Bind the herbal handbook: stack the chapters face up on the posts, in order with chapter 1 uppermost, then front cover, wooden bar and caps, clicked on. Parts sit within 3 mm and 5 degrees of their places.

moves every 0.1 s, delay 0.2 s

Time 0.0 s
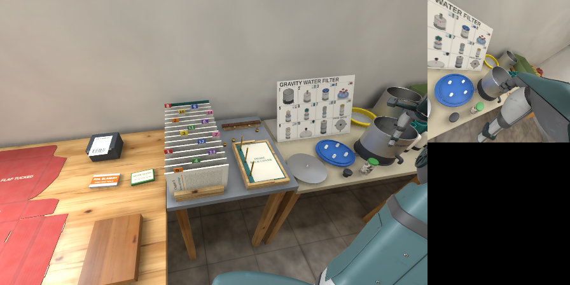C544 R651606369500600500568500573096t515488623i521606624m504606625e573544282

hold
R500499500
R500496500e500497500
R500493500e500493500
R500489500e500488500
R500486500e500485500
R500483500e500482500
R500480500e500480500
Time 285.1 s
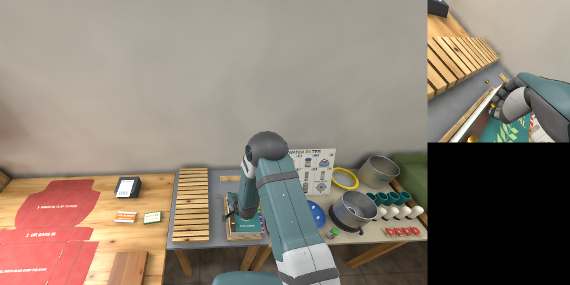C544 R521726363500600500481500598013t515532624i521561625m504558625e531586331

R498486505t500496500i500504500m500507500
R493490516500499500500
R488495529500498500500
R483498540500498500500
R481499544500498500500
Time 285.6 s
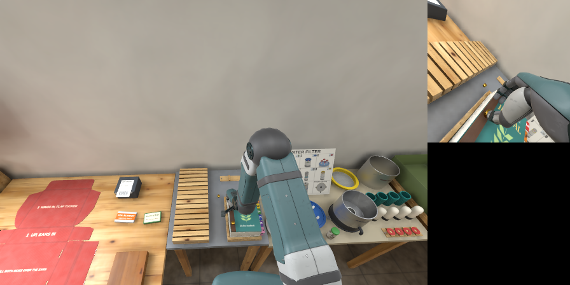C544 R519722368500600500481500598028t515525624i521568626m504568625e531582329

R481500545500498500500
R482504541501498500500
R484511535
R488520526501499500500
R492527518t500500501
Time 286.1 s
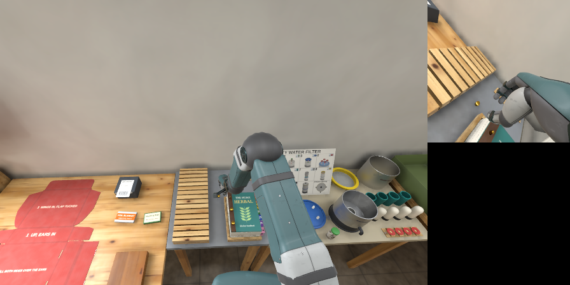C544 R510723389500600500477500597028t515525624i521568626m504569625e528587330

R495532512
R496533509500500500500
R497531508
R498526506
R499518504
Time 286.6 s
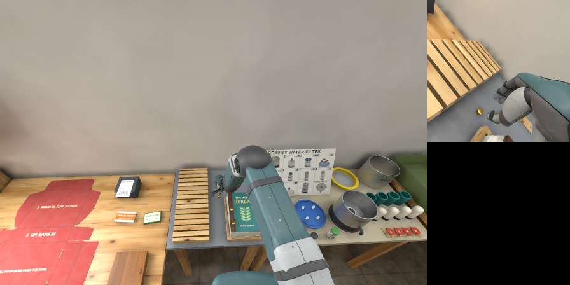C544 R506737397500600499476501597028t515525625i521568626m504569625e526602335

hold
hold
hold
R500500500
R500509500
R499523499
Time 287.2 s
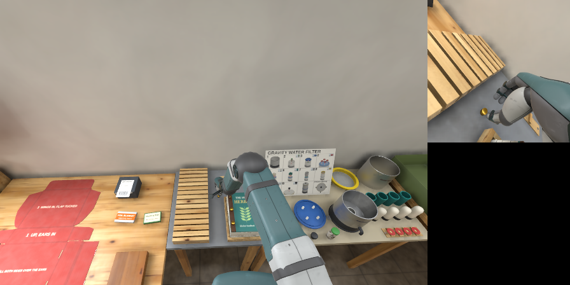C544 R506743399500600500476500597028t515525625i521568626m504569625e526610336

R499530498
R500525499
R500514499
hold
R500501500
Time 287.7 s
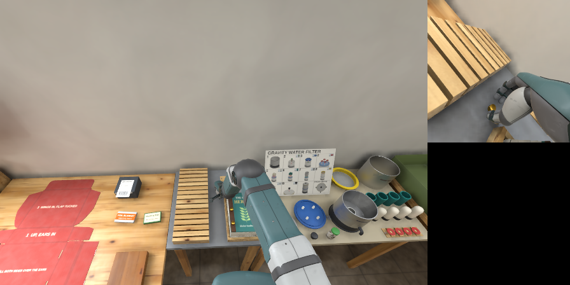C544 R506753398500600499476501597028t515525625i521568626m504569625e525620336

Rt500506500i500494500m500496501
hold
Rt500507500i500494500m500495500
Rt500507500i500494500m500494500
Rt500506500i500494500m500494500
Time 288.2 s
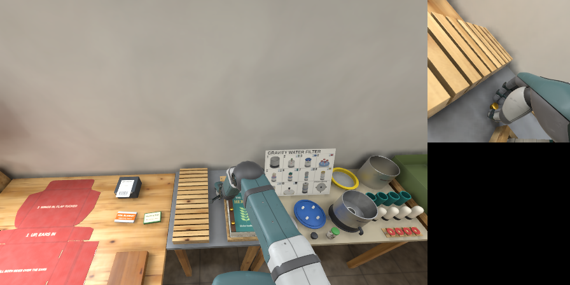C544 R506754398500600500476500597020t515529625i521563626m504565626e525621337

Rt500507500i500494500m500494500
Rt500503499i500499499m500494499
Rm500494499
Rt500507498i500496499m500499499
Rt501511497i499493499
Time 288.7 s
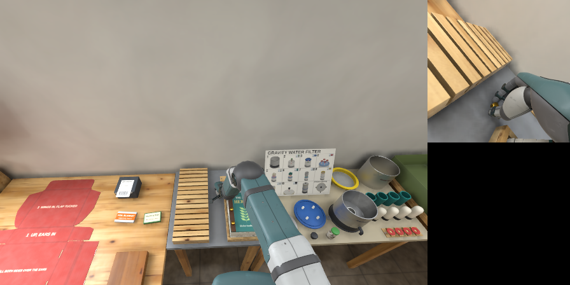C544 R506754398500600500476500597010t515533626i521558626m504557626e525621337

Rt501515496i499491498m500499499
Rt501515496i499491497m500496498
R501498500i499491497
R502486498
R504470497
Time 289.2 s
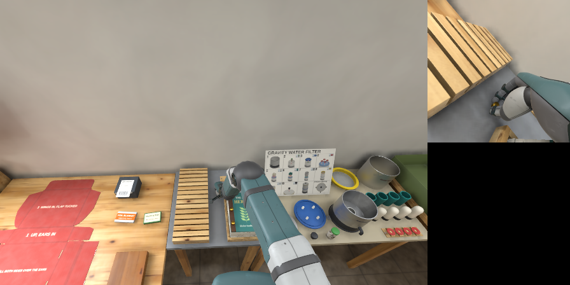C544 R506754398500600500476500597007t515535625i521557626m504558625e525621336

R506455494
R507447491500501500500
R510447488
R513452484500502500500
R520466477499503500500
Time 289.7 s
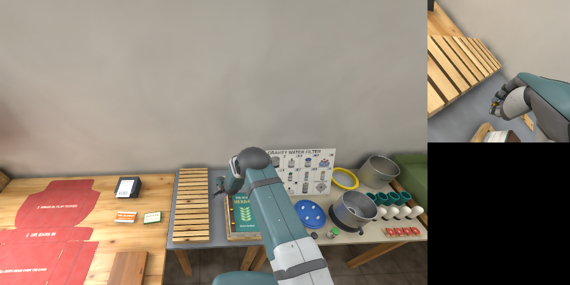C544 R509733394500600500477499597007t515536625i521557626m503557625e527599334

R524479471499504500500
R524491471499504500500
R520498476500503500500
R512501486
hold
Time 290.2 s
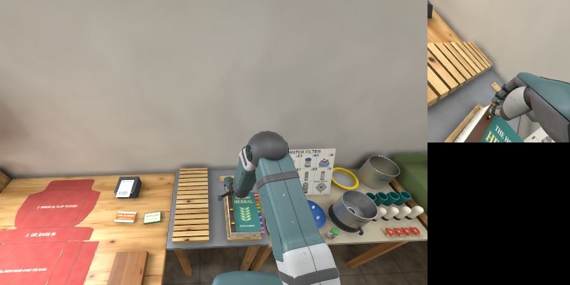C544 R518722383499600500482500598007t515536625i521557626m503557625e531586331

hold
R500500501499500500500
hold
hold
R500504500
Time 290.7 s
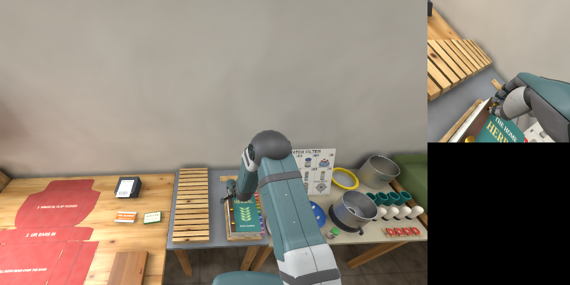C544 R520723381500600500483500599007t515536625i521557626m503557625e533585331

R500508500
R500509500
R500507501
R500506500
R500505500
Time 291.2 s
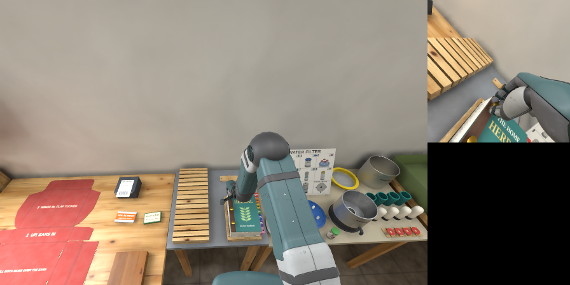C544 R520725381500600500483500599006t515536625i521557626m503557625e533587331

R500505500
hold
hold
hold
Rt500506498i500495498m500498499
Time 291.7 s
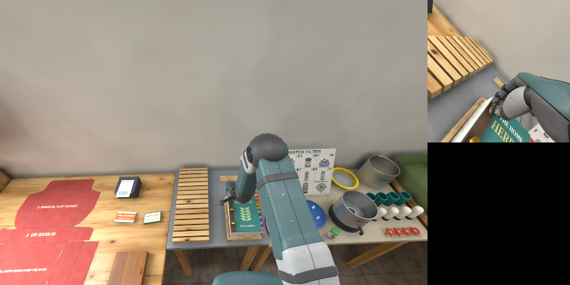C544 R520727381500600500483500599006t515536625i521557626m503557625e533589332

Rt499500500i500499500m500499500
Rt500498500i500502500m500502500
Rt500497500i500505500m500505500
Rt500493499i500509499m500509500
Rt500494499m500507500
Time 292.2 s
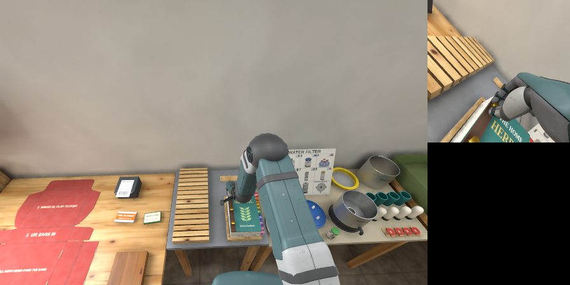C544 R520727381500600500483500599011t515532625i521559626m503559625e533589332

Rt500497499i500504500m501503500
hold
R500497500t501500500i500501500m501501500
R500492500m500501500
R500489502
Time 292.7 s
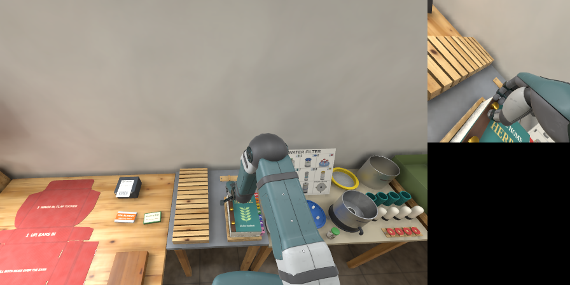C544 R520727381500600500483500599022t515528624i521566626m504565625e533589332

R501491507
R501494512
R501498515500501500500
R501500512i500499500
R501503506
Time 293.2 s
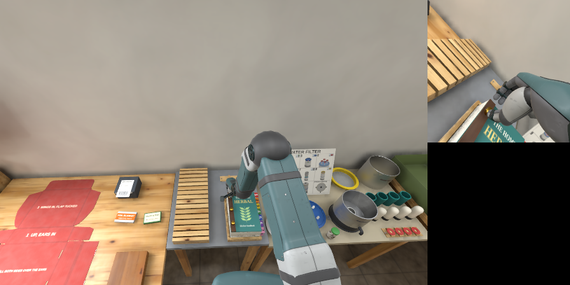C544 R520723384500600500483500599024t515527624i521567625m504566625e533586331

R500505502
R501508500
R501511499
R502515500
R501515500t499500500
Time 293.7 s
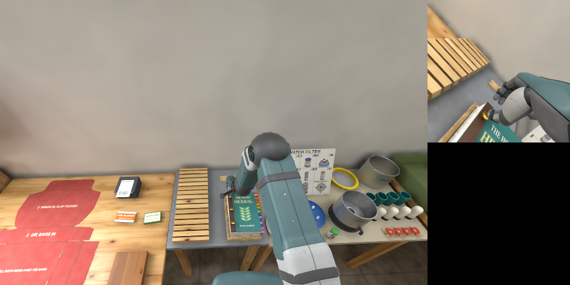C544 R521724387500600500484500599023t516527624i521566625m504566625e533588333

R501516500
R501512500t499500501
R501505499
R500500496
R500498490t499500501
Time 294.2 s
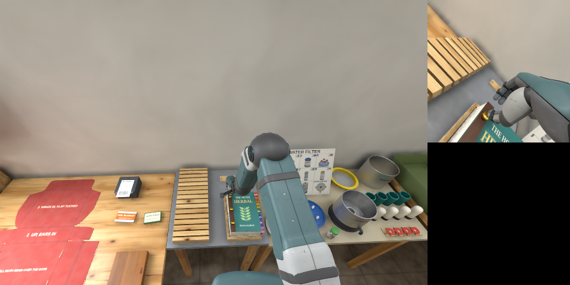C544 R520724388500600499484501599024t515527624i521566625m504566625e533588333

R500498486501499500500
R500499485
R500505489t501500500
R500511495
R500512499
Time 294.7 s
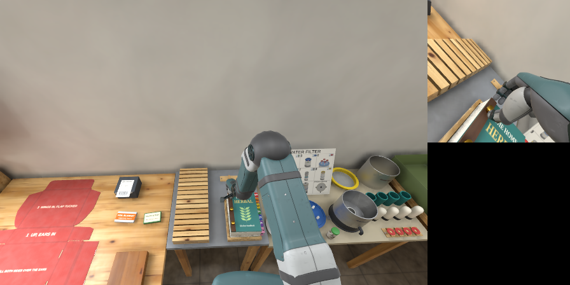C544 R520724381500600500483500599024t514527625i521566625m504566625e533586331

hold
R500502500
hold
Rt500507499i500495500m500495500
hold
Rt500506500i500495500m500495500
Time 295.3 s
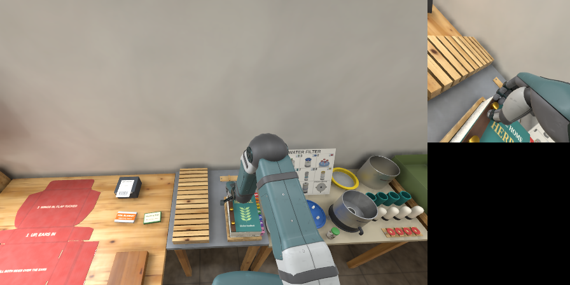C544 R520727381500600500483500599023t515527625i521566625m504566625e533589332

Rt500504500i500495500m500495500
Rt500498500i500495500m500495500
Rm500495500
Ri500500499m500495500
Rt500502500i500498500m500499500
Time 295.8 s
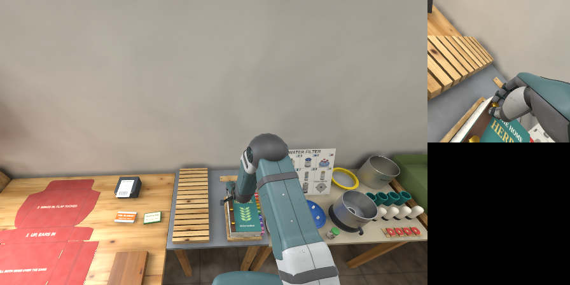C544 R520727381500600500483500599011t515533625i521559626m504559625e533589332

Rt500508499i499495499m500499499
Rt501512497i499491498m500498498
R501499500i499492497m500497498
R501497500t501510497i500491497m500495498
R501496500
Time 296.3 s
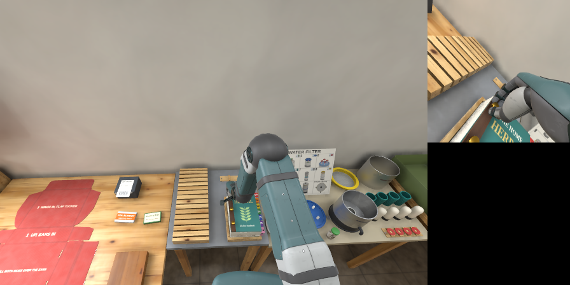C544 R520727381500600500483500599008t515534625i521558626m504557625e533589332

Rt501511496i499490496
Rt501513496i499489496m501495498
Rt501515495i499488496
hold
Rt500507498i499494498m500498499
R500498500t500499500i499501500m499500500
Rt500498500i499503500m500502500
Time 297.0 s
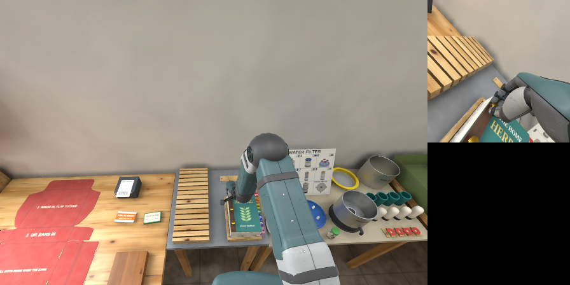C544 R521727381500600500483500599007t516534624i523557626m504556625e533589332

Rt500496500i500504500m500504500
R500494499t500490500i500512499m500513500
R500488499t500485500i500516499m500515500
R500480500t500490500i499512500m500513500
R501474500i499506500
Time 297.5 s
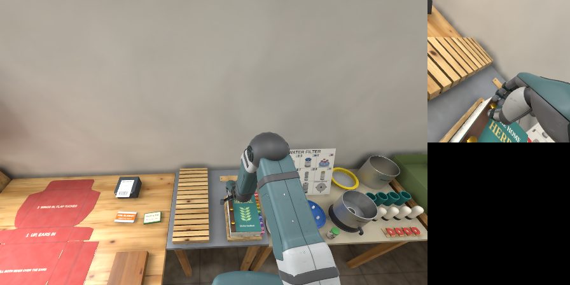C544 R520725381500600500483500599023t516526625i522565626m504564625e533588332

R505469498500501500500
R513465494500502500500
R524467488500505500500
R537474481500508500500t500501500
R547480477500510500500
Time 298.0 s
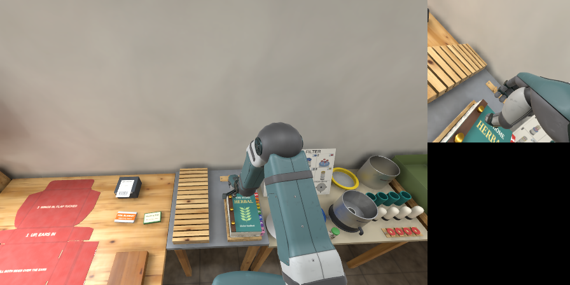C544 R525709379500600500487500599040t515519624i521574625m504574625e537572324

R551483476500512500500
R549485476499512500500
R542487479499510500500
R530491485500507499500
R516496493
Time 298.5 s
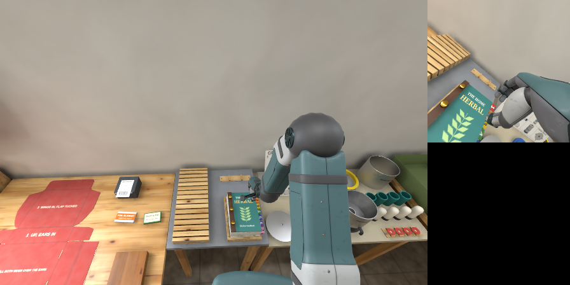C544 R546700368499600500504500600040t515519624i521574625m504574625e547563318

hold
hold
hold
hold
hold
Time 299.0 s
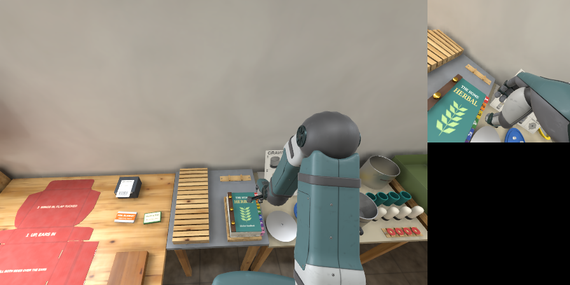C544 R552699365500600500508500600040t515519624i521574625m504574625e551561315

hold
hold
hold
hold
hold
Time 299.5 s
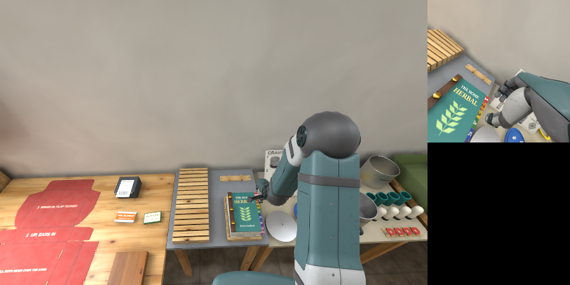C544 R552699365500600500508500600040t515519624i521574625m504574625e551561315

hold
hold
hold
hold
hold
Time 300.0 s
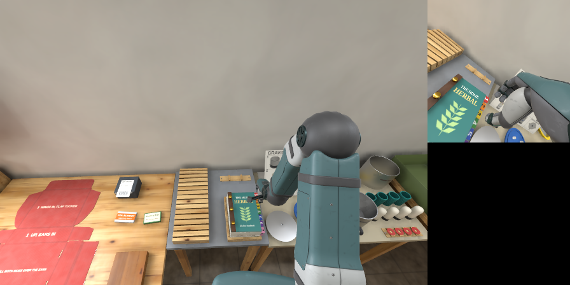C544 R552699365500600500508500600040t515519624i521574625m504574625e551561315

done
